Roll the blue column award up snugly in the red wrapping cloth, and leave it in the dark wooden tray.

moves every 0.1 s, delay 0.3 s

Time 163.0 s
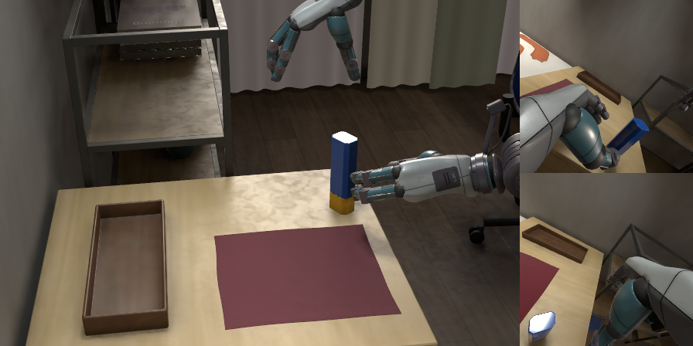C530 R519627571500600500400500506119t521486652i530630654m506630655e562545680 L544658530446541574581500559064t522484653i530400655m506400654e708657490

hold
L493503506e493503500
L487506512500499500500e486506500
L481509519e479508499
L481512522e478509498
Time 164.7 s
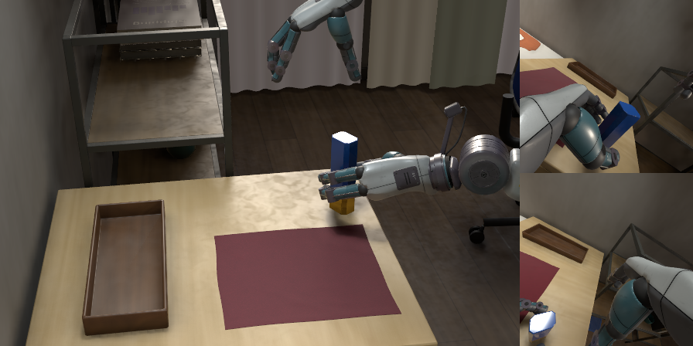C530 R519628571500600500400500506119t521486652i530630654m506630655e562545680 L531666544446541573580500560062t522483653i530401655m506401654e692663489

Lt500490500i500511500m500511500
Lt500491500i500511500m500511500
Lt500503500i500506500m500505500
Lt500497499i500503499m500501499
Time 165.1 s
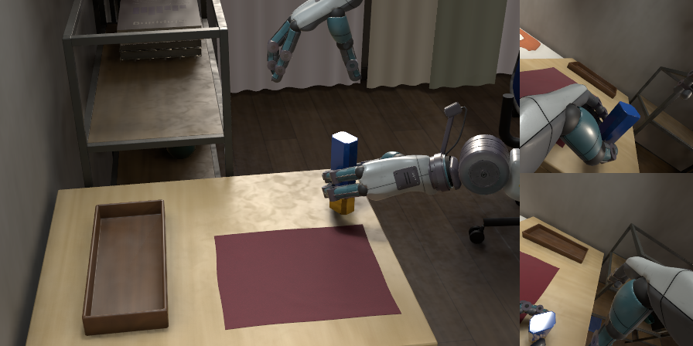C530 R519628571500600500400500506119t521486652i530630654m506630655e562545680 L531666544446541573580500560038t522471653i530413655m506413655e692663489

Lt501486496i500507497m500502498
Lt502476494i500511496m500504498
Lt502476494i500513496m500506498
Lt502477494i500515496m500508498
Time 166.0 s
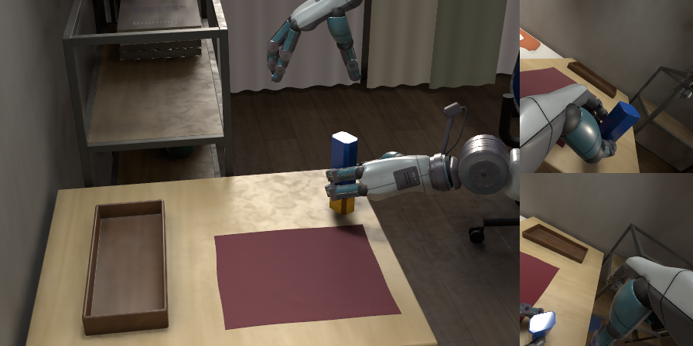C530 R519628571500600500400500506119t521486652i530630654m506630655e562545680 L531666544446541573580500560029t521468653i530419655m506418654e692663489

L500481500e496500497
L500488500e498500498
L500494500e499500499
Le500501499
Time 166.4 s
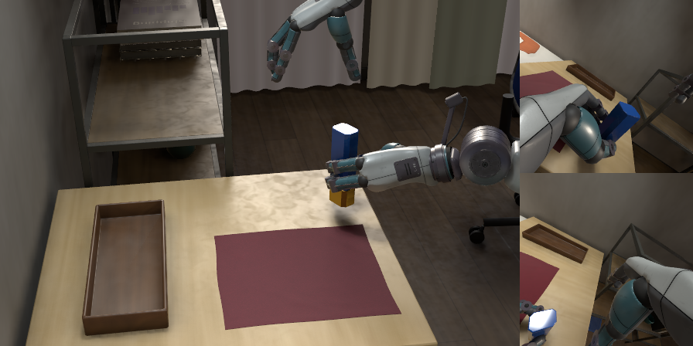C530 R519628571500600500400500506119t521486652i530630654m506630655e562544680 L531660544446541573580500560029t521468653i530419655m506418654e690663486

hold
hold
Rt500503501i500497501m500497500 L498498496497501499500
Rt500506501i500493501m500493500 L496498492493502497500
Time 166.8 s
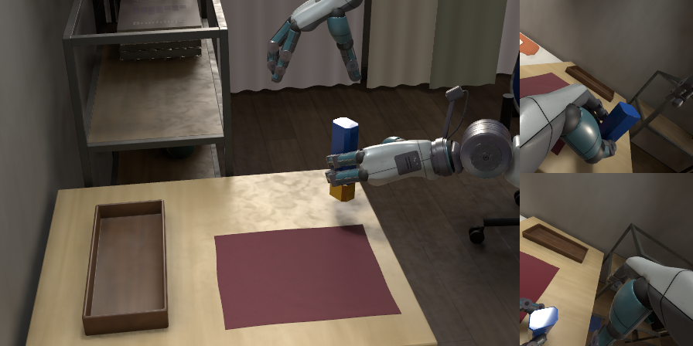C530 R519628571500600500400500506119t521486652i530630654m506630655e562545680 L531659544446541573580500560029t521468653i530419655m506418654e690663486

Rt500509501i500490501m500490500 L493497487488503496500
Rt500510500i500490500m500489500 L492498484484504494500e471495464
Rt500511500i500491500m500489500 L491498483482505493500e465493459
Rt500511500i500491500m500490500 L491497483482505492500e462492461
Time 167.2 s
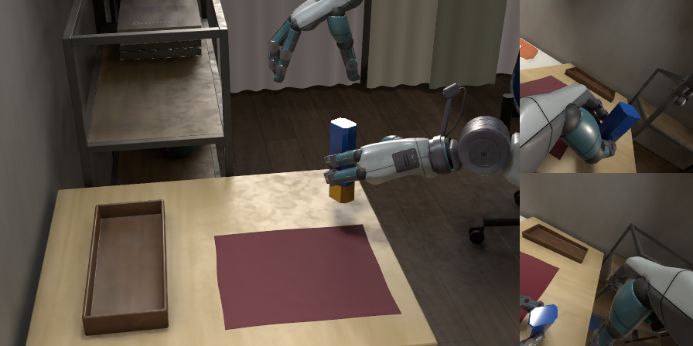C530 R519627571500600500400500506106t522495653i530620655m506622654e562545680 L529659541450551569582503557029t521468653i530419655m506418654e685663481

Rt500511500i500490500m500490500 L491498483483505492500e462492465
Rt500511500i500490500m500489500 L491497483483505493500e462490467
Rt500511500i500490500m500489500 L491497483482505493500
Rt500503500i500499500m500499500 L490497483482505493500
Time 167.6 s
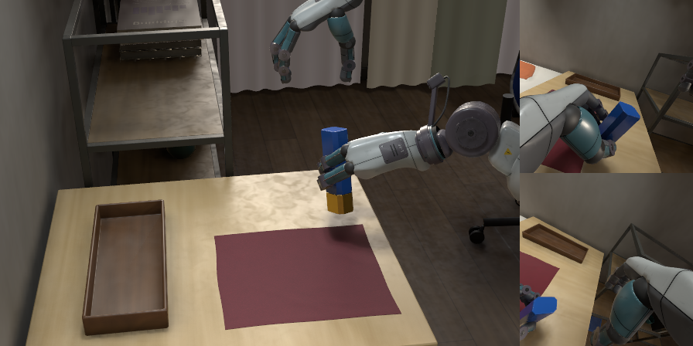C530 R519628571500600500400500506079t522508653i530607655m506608654e562545680 L526659533460572557586508550029t521468653i530419655m506418654e671660466

Rt500512499i500493499m500497499 L490497483482505492500
Rt500499500i500498500m500497500 L490498484482505492500
Rt500499500i500499500m500499500 L490497484483505493500
Rt500508500i500494500m500496500 L491498485483505493500
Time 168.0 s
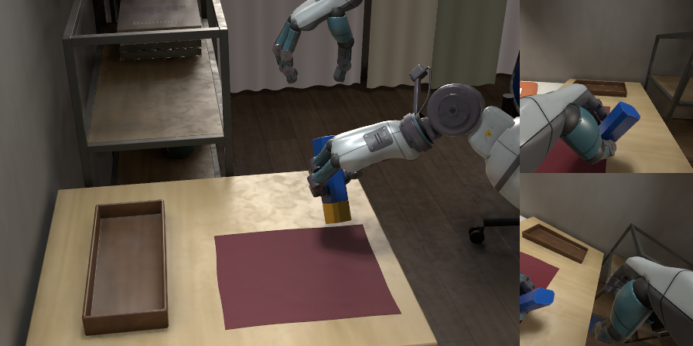C530 R519628571500600500400500506065t522517653i530601655m506602654e562545680 L523659527470586542590511543029t521468653i530419655m506418654e656656455

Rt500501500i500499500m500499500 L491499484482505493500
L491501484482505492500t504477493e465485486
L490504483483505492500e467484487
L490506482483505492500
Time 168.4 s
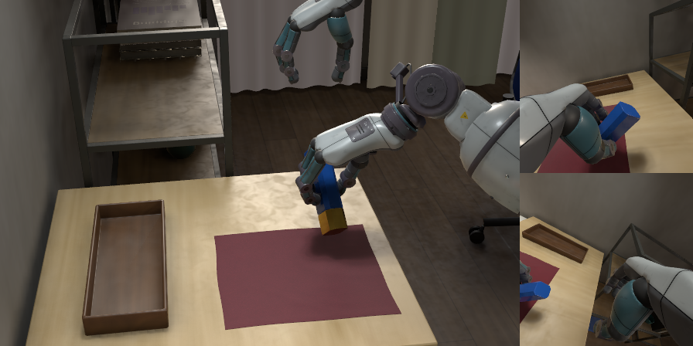C530 R519628571500600500400500506056t521521653i530596655m506598654e562545680 L519660519482597518594511533029t521468653i530419655m506418654e641651450

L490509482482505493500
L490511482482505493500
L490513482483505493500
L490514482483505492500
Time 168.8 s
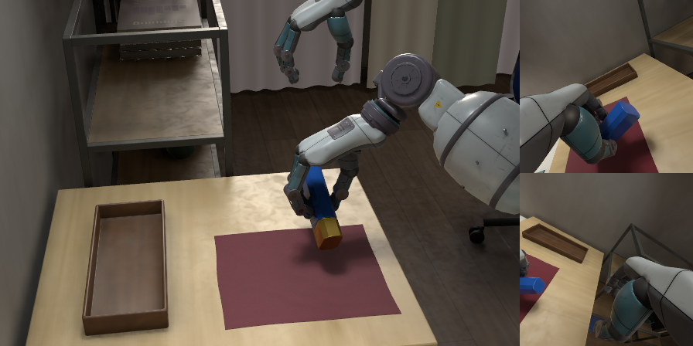C530 R519628571500600501400500506060t521518653i530598655m506598654e562545680 L516663511492600494597509524029t523468653i530419655m506418654e629645445

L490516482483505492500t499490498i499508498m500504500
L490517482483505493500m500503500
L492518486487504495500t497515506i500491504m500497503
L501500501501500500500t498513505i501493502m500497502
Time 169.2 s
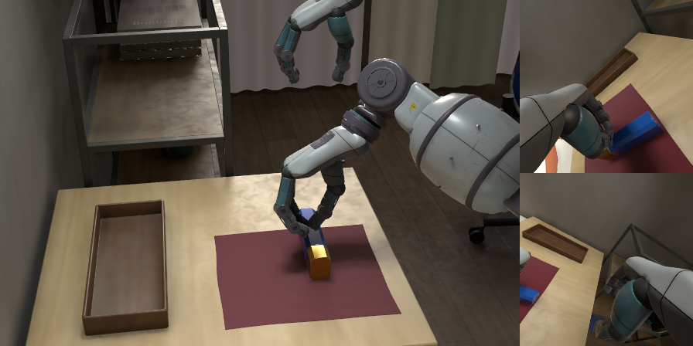C530 R519628571500600500400500506060t521518653i530598655m506598654e562544680 L512669503502596471599503515000t524448648i529432651m506427652e621641444

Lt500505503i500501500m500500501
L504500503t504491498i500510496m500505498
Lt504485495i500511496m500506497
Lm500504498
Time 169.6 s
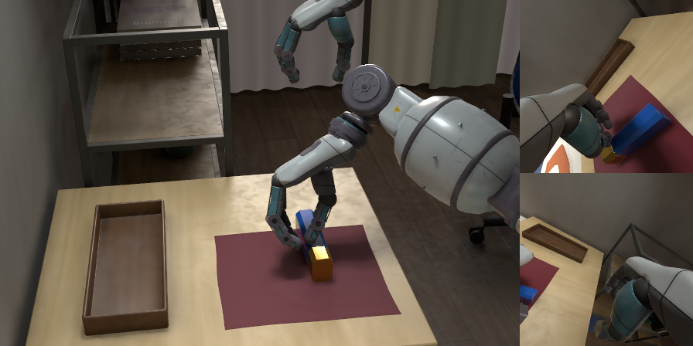C530 R519628571500600500400500506060t521518653i530598655m506598654e562545680 L512669502502595469599502514005t520452650i530428653m506426654e619640445

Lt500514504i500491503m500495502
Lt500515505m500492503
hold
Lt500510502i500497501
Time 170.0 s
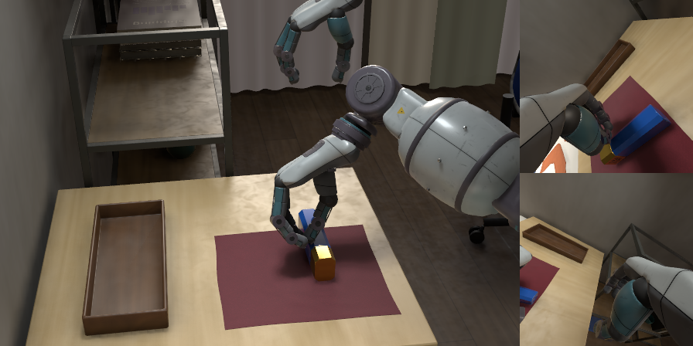C530 R519628571500600500400500506060t521518653i530598655m506598654e562545680 L511670502502595469599502514000t522448649i530431652m506429652e619641444

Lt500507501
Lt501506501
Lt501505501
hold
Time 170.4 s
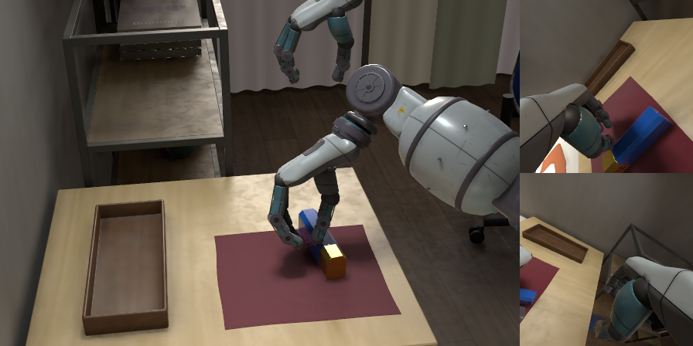C530 R519628571500600500400500506060t521518653i530598655m506598654e562544680 L511669502502595469599502515017t521461653i530423655m506423654e619640444

Lt501504501i500499500m500499500
L501497501502499501500t501507501i500495500m500496500
L502493502505497501500t502512500i500492500m500492500
L504490504508496501500t501515499i500490500m500490500
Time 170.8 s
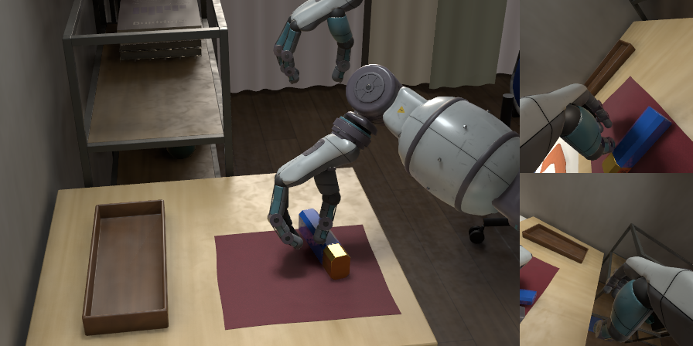C530 R519628571500600500400500506060t521518653i530598655m506598654e562544680 L511669502502595469599502514020t521463653i530423655m506422654e619640444

L506491506510496502500t501516499i500489500m500489500
L508494507510496502500t500509500i500489500m500489500
L509497508509496501500t499505500i500489500m500489500
L509498509509496501500t499502500i500492500m500492500
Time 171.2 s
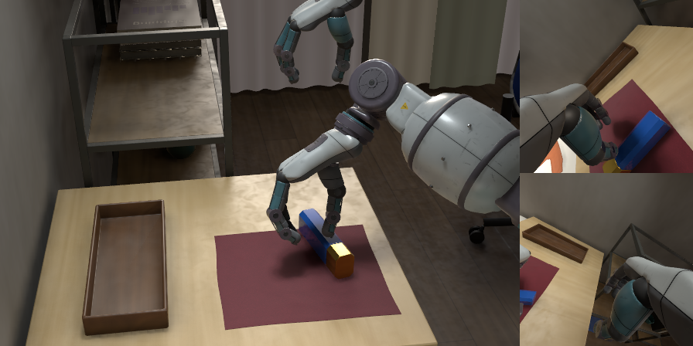C530 R519627571500600500400500506060t521518653i530598655m506598654e562544680 L513666504501598481598503520051t522481653i530410655m506409654e621642445

L509499510510496502500
L510500509509496502500
L508499507508496501500
L506499505505497500500e506502500
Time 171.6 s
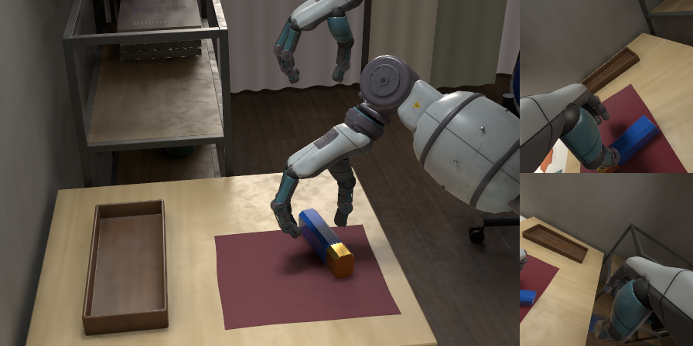C530 R519628571500600500400500506060t521518653i530598655m506598654e562544680 L517665508500600494597501525063t521484653i530400655m506400654e627645446

hold
hold
L499501500500500500500
hold
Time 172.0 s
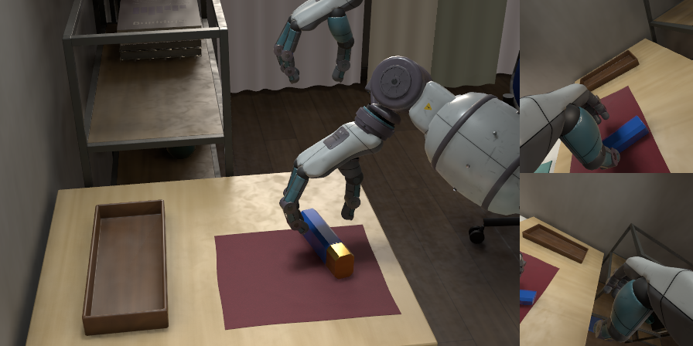C530 R519627571500600500400500506060t521518653i530598655m506598654e562544680 L519665510500600500596500529064t521484653i530400655m506400654e630646447

L501503500500499500500
L503511501500496500500
L504519501500495500500
L503523501500495500500
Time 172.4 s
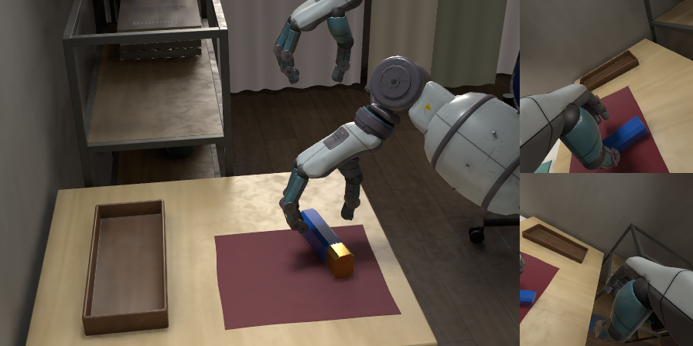C530 R519627571500600500400500506060t521518653i530598655m506598654e562544680 L519665510500600500596500529064t521484653i530400655m506400654e630646447

L501523500500497500500
L501522500
L501518500
L500510500
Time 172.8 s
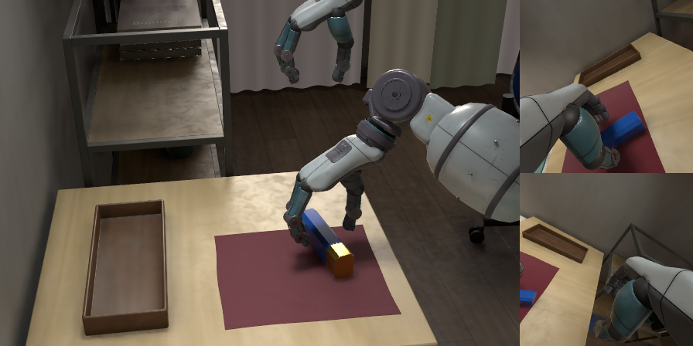C530 R519627571500600500400500506060t521518653i530598655m506598654e562544680 L520675510500600500594500535064t521484653i530400655m506400654e633649450

hold
hold
Lt500495500i500503500m500503500
Lt500492500i500506500m500506500
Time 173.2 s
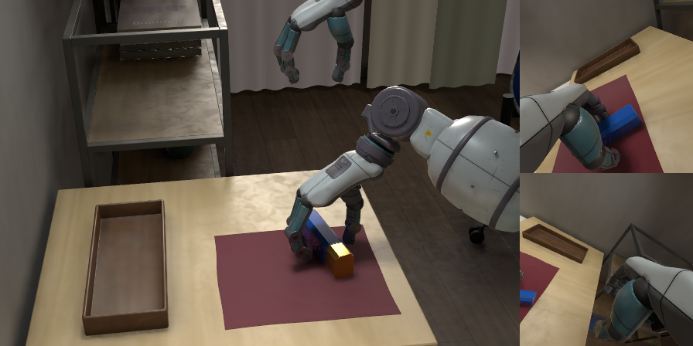C530 R519627571500600500400500506060t521518653i530598655m506598654e562544680 L520678510500600500594500535064t521484653i530400655m506400654e635650450

Lt500489500i500509500m500509500
Lt500489500i500511500m500510500
Lt500490500i500511500m500511500
Lt500491500i500511500m500511500
Lt500491500i500506500m500510500
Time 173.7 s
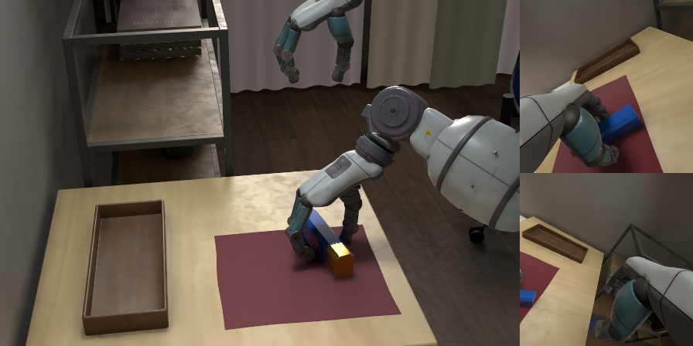C530 R519628571500600500400500506060t521518653i530598655m506598654e562544680 L520678511500600500594500535043t521473653i530410655m506409654e635650450

Lt500498499i500503499m500499499
Lt501488496i500508497m500501498
Lt502478493i500514495m500505497
Lt502477493i499515495
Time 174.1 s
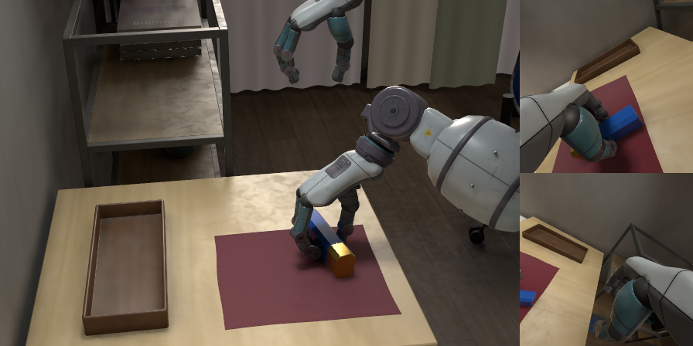C530 R519628571500600500400500506060t521518653i530598655m506598654e562544680 L520678510500600500594500535032t521468654i530417655m506416655e635650450

Lt502476493i499518495m501509497
hold
hold
hold
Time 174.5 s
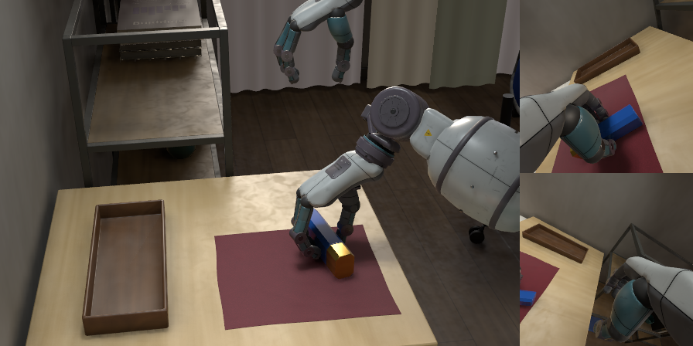C530 R519627571500600500400500506060t521518653i530598655m506598654e562544680 L520678511500600500594500535029t521467653i530417654m506416654e635650450

L500490500
L499482498500501500500
L491480488500506500500
L484487477500512500500e493479473
L478493470500515500500e494474467
L478499470501515500500e496475470
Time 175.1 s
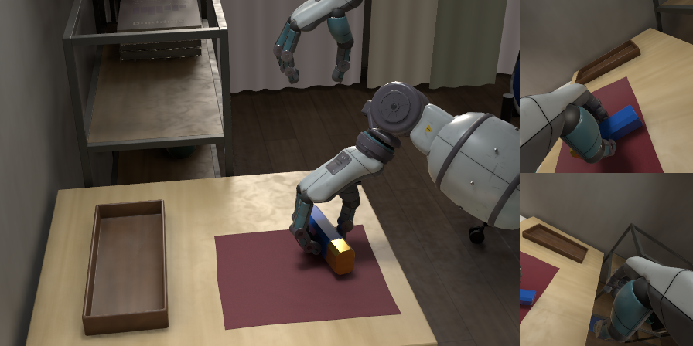C530 R519627571500600500400500506060t521518653i530598655m506598654e562544680 L519673509500600500595500532029t521467653i530417654m506417654e633648448

L484507478501511500500
L492513488500506500500
L498516496
L500514499500501501500t502482495i500513496m500506498
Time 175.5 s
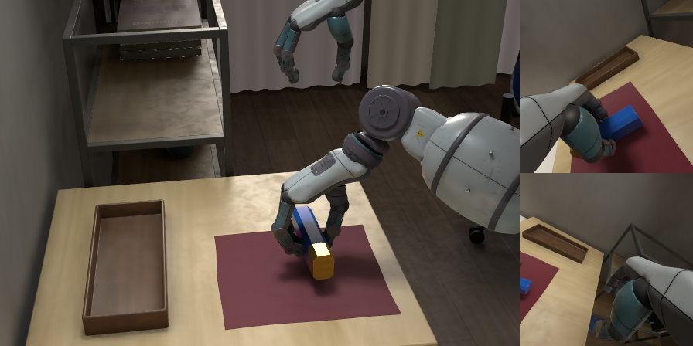C530 R519627571500600500400500506060t521518653i530598655m506598654e562544680 L511672499500600500599500515029t521467653i530417655m506417654e631639437

L500509500t501494499i500504499m500502500
L500503500t500501500i500499500m500499500
hold
Li500499500m500499500
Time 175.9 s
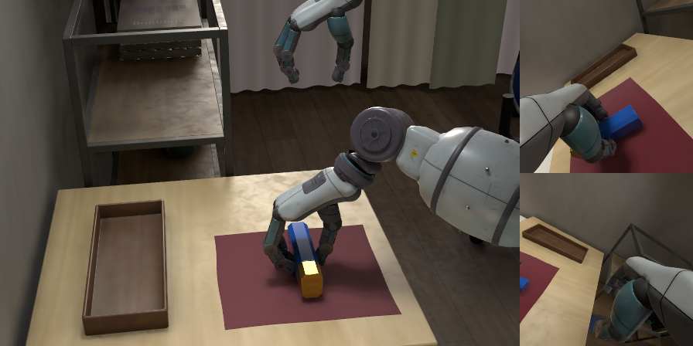C530 R519628571500600500400500506060t521518653i530598655m506598654e562544680 L510678498500600500599500511030t521467653i530417654m506416654e633640437

Lt500500499i500499500m500499500
Lt500502500i500497500m500497500
Lt500507500i500493500m500493500
Lt500509500i500492500m500492500
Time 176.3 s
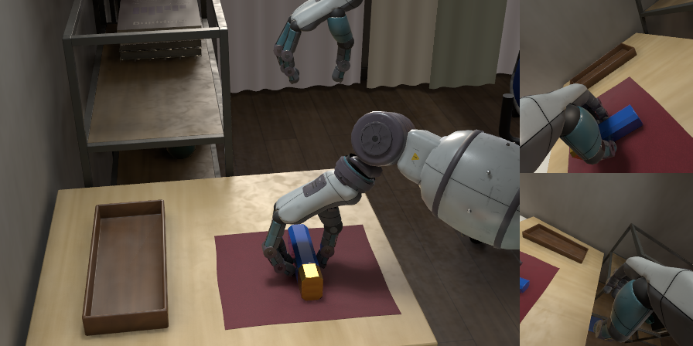C530 R519628571500600500400500506060t521518653i530598655m506598654e562544680 L510678498500600500599500511034t521470653i530415655m506415654e633640437

Lt500506500m500495500
hold
hold
hold
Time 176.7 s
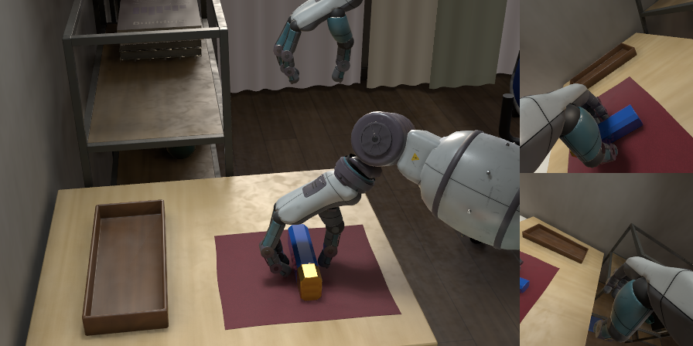C530 R519628571500600500400500506060t521518653i530598655m506598654e562544680 L510678498500600500599500511050t521477653i530407655m506407654e633640437

hold
R492506492500498500500t500503500i500496500m500497500
R483512483500497500500t500506500i500493500m500493500 L500498500
R473521473500495500500t500510500i500490500m500490500 L500490500
R466525467500494500500t500509500i500494500m500494500e484514469 L498479498
R463527464500492500500t500503500i500495500m500495500e483514465 L493471490500501500500
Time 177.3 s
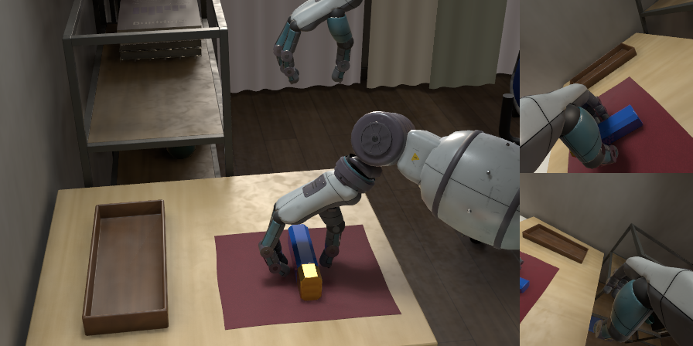C530 R516630568500600500400500504054t521521653i530594655m506595654e560546677 L510678498500600500599500511051t521478653i530407655m506407654e633640437

R463527463499492500500t500502500i500497500m500496500e485515464 L486469480500502499500
R463527463499492500500m500499500e487519463 L478478468500504499500
R462526462499493501500t501508499i500494499m500498500e488519462 L472488460500505499500t500498500i500502500m500501500
R463528462499493501500t500502500i500499500m500499500e489520460 L470497455500505499500t500495500i500505500m500504500
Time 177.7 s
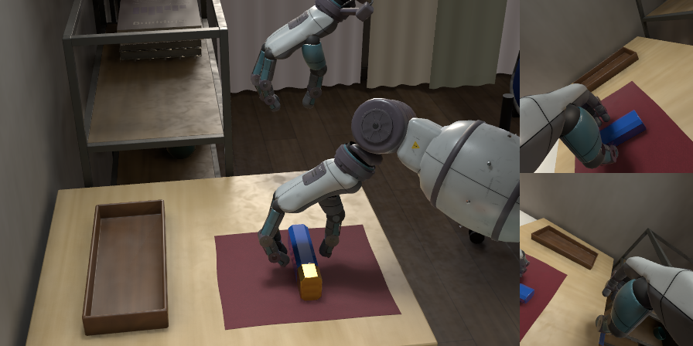C530 R504639556501600501400501496039t521528653i530587655m506588654e554552664 L508670495499600500599501511051t521478653i530407655m506407654e630636434

R465531462499493501500t500503500i500498500m500498500e490522460 L469500455501505500500i500505500
R467531462499493501500t499498500i500503500m500500501e493523459 L469507461501505500500t500496500i500505500m500504500
R473536462499493501500i500502500m500501500e495526457 L471519469500504500500t500497500m500504500
R484540463499494501500t500498500e498529458 L478526483500503500500i500502500
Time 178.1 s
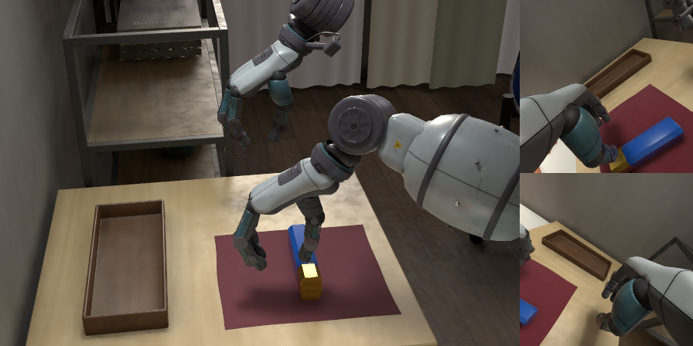C530 R487651540501600501401501484032t522532653i530584655m506585654e549559647 L496665478501600500600499503043t521474653i530411655m506410654e624628428

R493543465499496501500e500530461 L485525493500502501500t500500501i500502500m499500500
R500539471499497501500 L494517499t501494499i500506499m500501500
R502529478 Lt500499500i500501500
R501515489 Lt500497500i500501500
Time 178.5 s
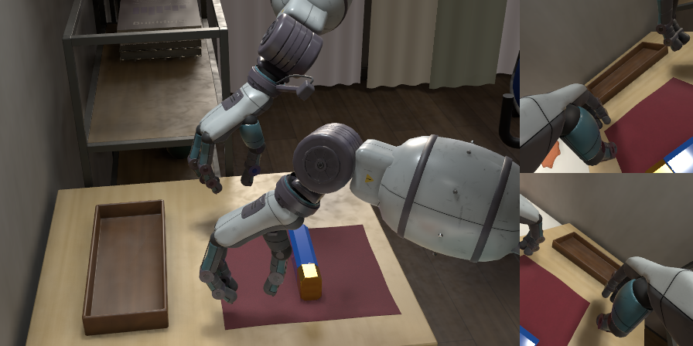C530 R479664527502600501403502477035t521531653i530585655m506586654e547570630 L487672469502600500600498499037t521471653i530414655m506414654e620628430

L501500501t500501500i500497500
R501502500 Lt500501500i500498500
hold
hold
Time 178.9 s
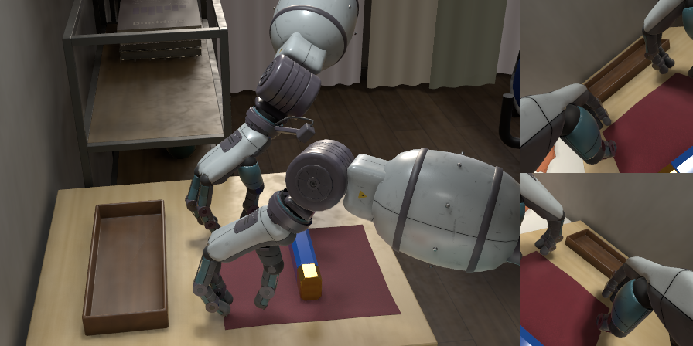C530 R480675519501600501403501475035t521531653i530586655m506586654e548576624 L486675469501600500600499498033t522469653i530416654m506414654e620628431

R502506500500499500500 L499506500
R503511500 L498511501
R503515501 L499514501
R501513500 L499512500
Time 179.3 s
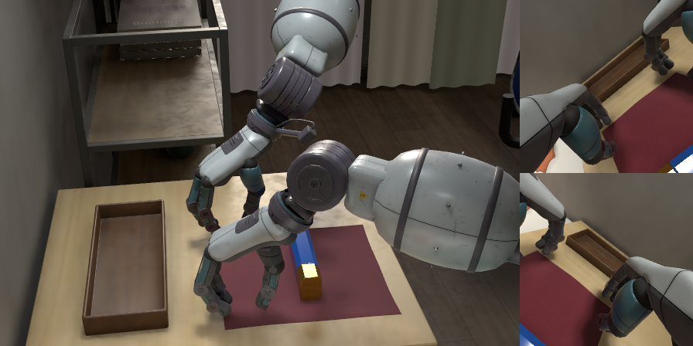C530 R480675519501600500403501475035t521531653i530586655m506586654e548577624 L486675469501600500600499498035t521470653i530415654m506414654e620628431

R501512500e501504497 L500511500
R501510500 L500510500
R500506500 L501509500
L501509500i500498501
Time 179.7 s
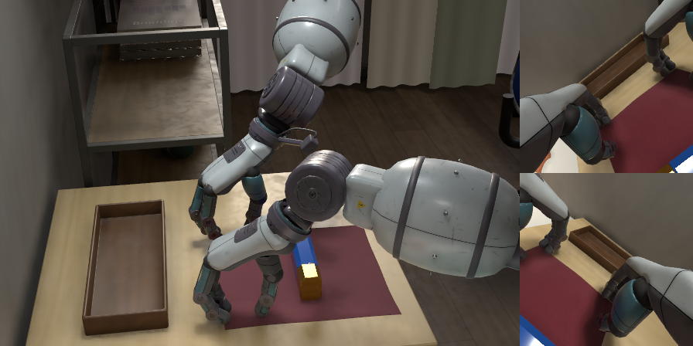C530 R481681519501600500403501474035t521531653i530586655m506586654e549580623 L485680470500600500600500498034t521470653i530416654m506414654e620630432

Lt500500501
Rm500499500 Li500498501m500499501
Li501497501
R500503500t500503500i500497500m500497500 L502509500t500498500i500501500m500503500
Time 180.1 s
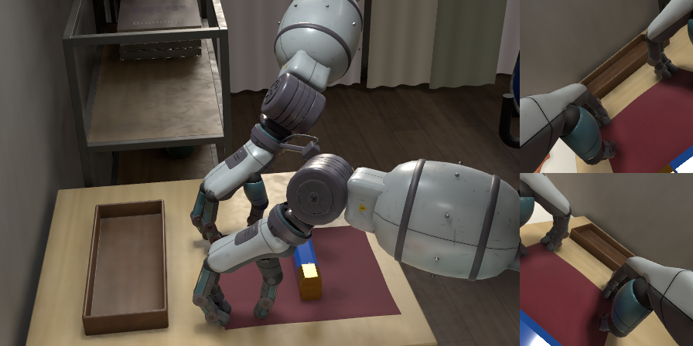C530 R481682519500600500403500474035t521531653i530585654m506586654e549580623 L485680470500600500600500498034t521470653i529416654m506415654e620630433

R501506500t500504500i500496500m500496500 L503507500t500495500i500504500m500505500
R502507501i500495500m500496500 L504507500t500495500m500505500
R504507501t500504500i500495500m500496500 L504507500t500495500m500505500
R504507501m500496500 L504507500t500495500i500505500m500505500
R505508501t500503500i500493499m500496500 L504506499t500496500m500505500
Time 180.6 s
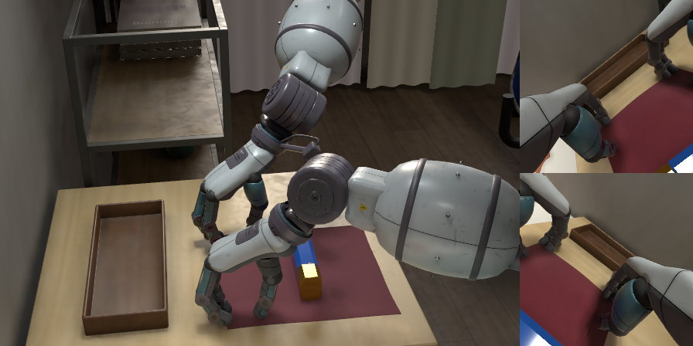C530 R481682519500600500403500474030t522533653i529585655m506582654e549581623 L486680470500600500600500498028t521466653i529417655m506419655e621630432

R505508501t500503500i500492499m500496500 L504507499t501495500i500505500m500505500
R505508502t500503500m500496500 L505507499t501495500i500506500m500505500
R505507502t500502500i500492499m500496500 L505507499t500495500i500506500m500505500
R505507502t500502500m500496500 L505507499t500495500i500507500m500505500
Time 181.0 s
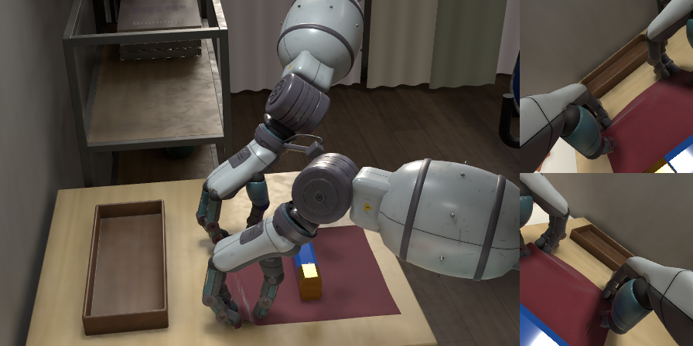C530 R483682520499600499403499474023t521538653i529585655m506577654e549581624 L487680470499600501600501498019t521461653i530419655m506425655e622630431

R505507502t500503500i500492499m500496500 L505507499t500495500i500508499m500505500
R505507501i500493499m500496500 L505507499t500495500i500509499m500505500
Rt500502500i500492499m500495500 L504507499t500495500i500509499m500505500
R503507501t500503500m500495500 Lt500495500i500508499m500505500
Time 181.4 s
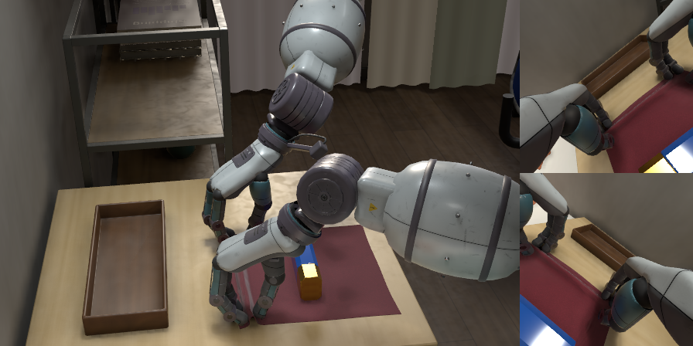C530 R484682520499600499403499474016t522541653i530582655m506572654e549581626 L488680470499600501600501498007t521455653i530423656m506431655e624630431

Ri500493499m500495500 Lt500495500i500508499m500506500
Rt500503500i500493499m500495500 Lt500494500i500507500
Rt499503500i500493499m500495500 Lt500498499m500502499
Ri500493499m500496500 Lt500491497i500506498m500504498
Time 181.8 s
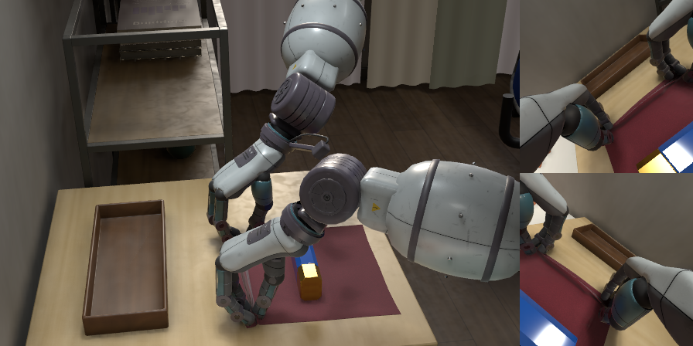C530 R485682520499600499403499474008t522544653i530579655m506566654e549581626 L489680470499600501600501498000t522450654i530431655m506437655e624630430

R500504501t500503500i500493499 L499504499t501484495i499510496m500506497
R497497500t500503500i500493499 L496497498t501480494i499512495m500507497
R491493499t500503501i499494500e498491495 L490492498i499512495m501506497
R483490498t500503500i500495500e498490491 L484490497
